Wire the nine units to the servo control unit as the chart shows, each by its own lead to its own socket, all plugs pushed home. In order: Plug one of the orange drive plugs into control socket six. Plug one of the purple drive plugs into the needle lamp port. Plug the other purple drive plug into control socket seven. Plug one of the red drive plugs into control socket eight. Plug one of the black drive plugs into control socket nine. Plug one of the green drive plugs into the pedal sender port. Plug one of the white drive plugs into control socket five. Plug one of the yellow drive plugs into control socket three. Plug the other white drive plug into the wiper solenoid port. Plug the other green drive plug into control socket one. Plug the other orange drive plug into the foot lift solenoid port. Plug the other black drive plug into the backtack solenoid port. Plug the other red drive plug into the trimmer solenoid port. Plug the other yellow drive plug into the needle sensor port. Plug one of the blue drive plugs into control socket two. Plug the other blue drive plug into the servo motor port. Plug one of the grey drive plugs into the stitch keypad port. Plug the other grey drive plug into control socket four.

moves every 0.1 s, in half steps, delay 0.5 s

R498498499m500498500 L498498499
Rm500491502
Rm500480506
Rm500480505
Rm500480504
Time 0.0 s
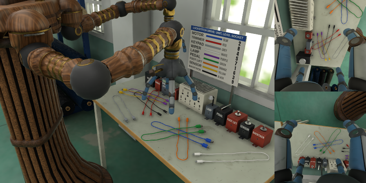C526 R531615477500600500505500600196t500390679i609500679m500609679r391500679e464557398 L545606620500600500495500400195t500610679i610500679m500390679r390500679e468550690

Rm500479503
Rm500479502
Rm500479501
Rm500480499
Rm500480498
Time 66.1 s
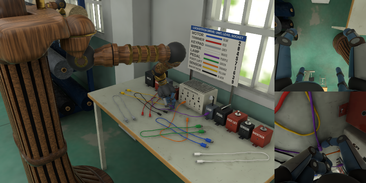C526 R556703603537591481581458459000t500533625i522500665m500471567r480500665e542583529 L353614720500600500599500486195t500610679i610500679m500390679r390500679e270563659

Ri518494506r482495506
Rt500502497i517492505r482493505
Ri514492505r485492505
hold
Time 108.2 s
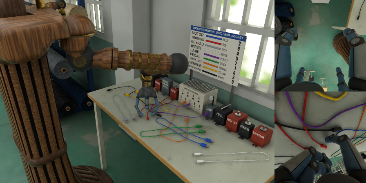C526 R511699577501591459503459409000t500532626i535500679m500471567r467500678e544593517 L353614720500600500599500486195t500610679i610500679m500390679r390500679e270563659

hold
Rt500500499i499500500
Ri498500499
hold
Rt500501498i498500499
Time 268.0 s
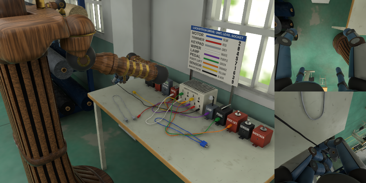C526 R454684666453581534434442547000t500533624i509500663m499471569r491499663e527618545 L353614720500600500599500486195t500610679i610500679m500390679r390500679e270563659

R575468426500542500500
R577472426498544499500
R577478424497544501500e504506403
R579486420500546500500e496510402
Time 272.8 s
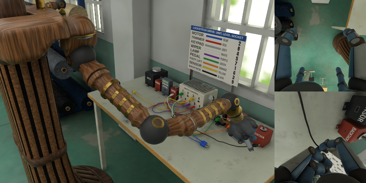C526 R636688477548587492586451486000t500533624i509499663m499471569r491499663e511624432 L354614720500600500599500486195t500610679i610500679m500390679r390500679e270563659

hold
hold
hold
R497498501
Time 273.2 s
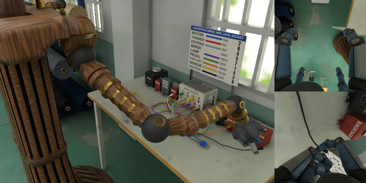C526 R638689475548588492586452486000t500533625i509499663m499471569r491499663e512624432 L353614720500600500599500486195t500610679i610500679m500390679r390500679e270563659

hold
hold
hold
R493500508500494500500
R488498517499484502500
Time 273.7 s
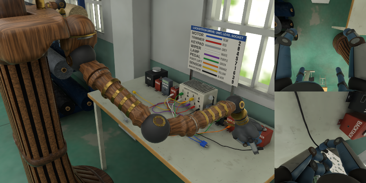C526 R638689475548587492586451486000t500533624i509499663m499471569r491499663e512624432 L353614720500600500599500486195t500610679i610500679m500390679r390500679e270563659

R487498519500470506500
R488498517501460509500
R491498514501454511500e507478492
R492498510499452510500e512474495
R493498508499452510500e515476501
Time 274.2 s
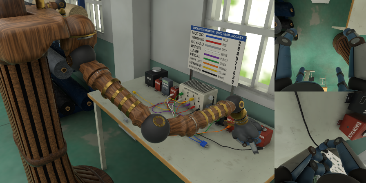C526 R637689477548588494587452489000t500533625i509499663m499471569r491499663e511624432 L354614720500600500599500486195t500610679i610500679m500390679r390500679e270563659

R492498510499454510500e517478506
R491500522497456510500
R491502533498460508500
R510512535499474504500
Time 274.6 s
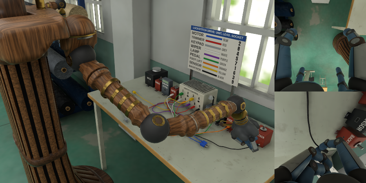C526 R635689481542591507589458516000t500533624i509499663m499471569r491499663e512620430 L353614720500600500599500486195t500610679i610500679m500390679r390500679e270563659

R529524533499490502500
R535528528
R530522523
R520514515
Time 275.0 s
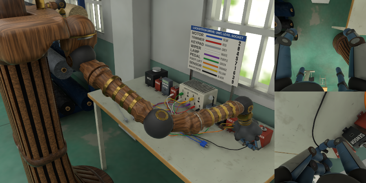C526 R633690486530594518580465549000t500533624i509499663m499471569r491499663e516616432 L353614720500600500599500486195t500610679i610500679m500390679r390500679e270563659

R512508508
hold
R500498500
hold
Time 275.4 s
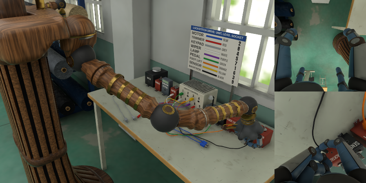C526 R640695493528594520578466553000t500533625i509499663m499471569r491499663e523617442 L354614720500600500599500486195t500610679i610500679m500390679r390500679e270563660

hold
hold
R502498501500498500500e506490506
R506496502500494500500
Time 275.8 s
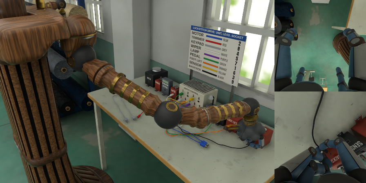C526 R642697494528594519578466553000t500533624i509499663m499471569r491499663e524617445 L353614720500600500599500486195t500610679i610500679m500390679r390500679e270563659

R509494505500492500500
R511496506500490500500
R511496506
R509498505500496500500
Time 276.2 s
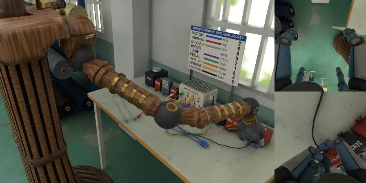C526 R642697494528594520577466554000t500533625i509499663m499471569r491499663e525617445 L353614720500600500599500486195t500610679i610500679m500390679r390500679e270563659

R507498504
R507496504
R507496504
R506496506
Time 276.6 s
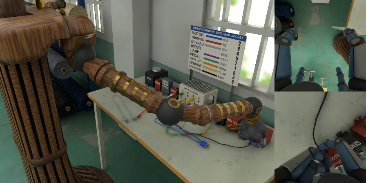C526 R645696495527594521574466558000t500533624i509499663m499471569r491499663e527615448 L354614720500600500599500486195t500610679i610500679m500390679r390500679e270563659

R506496506
R508494509499502497500
R510494509
R510492509501502498500
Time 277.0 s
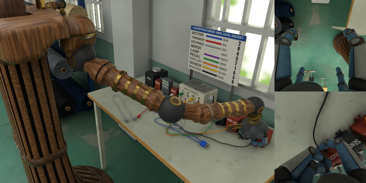C526 R647696496526594521574466559000t500533624i509498663m499471569r491498663e529614451 L353614720500600500599500486195t500610679i610500679m500390679r390500679e270563659

R511492512
R512494514500502500500
R513494517500502500500
R513492517501502498500
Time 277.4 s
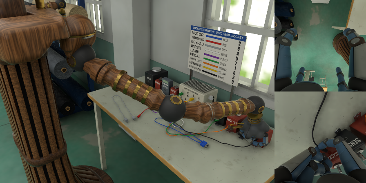C526 R648696497527594520574466558000t500533625i509494663m499471569r491494663e530614452 L354614719500600500599500486195t500610679i610500679m500390679r390500679e270563660

R515492518
R515490520501502498500
R512490521
hold
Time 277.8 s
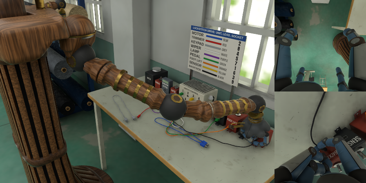C526 R649695497527594520575467557000t500533624i509490663m499471569r491491662e531613455 L354614719500600500599500486195t500610679i610500679m500390679r390500679e270563660

hold
R508492515
R503494511
R498496508
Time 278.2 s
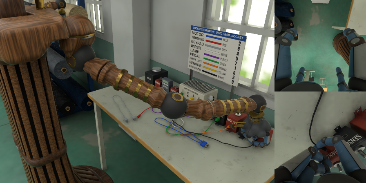C526 R650695497527594519576467556000t500533625i509487662m499471569r491489662e532613456 L354614719500600500599500486195t500610679i610500679m500390679r390500679e270563660

R491496501
R489496494
R488498492e491500482
R485500489e492500480
